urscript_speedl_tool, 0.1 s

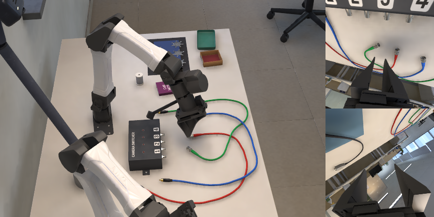R 36 1193 908, 72 39 58, -39 -46 80, 75. L 26 1252 1363, 37 91 -20, 13 17 98, 25. Camera 1316, -3 64 77, 100 5 0

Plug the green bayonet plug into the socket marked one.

speedl(in_tool([0.000, 0.000, 0.000, 0.00, 0.00, 0.00]), a=5) # right
rq_move(0) # right
speedl(in_tool([-0.035, -0.058, 0.055, -0.07, 0.19, 1.38]), a=5) # left
rq_move(170) # left
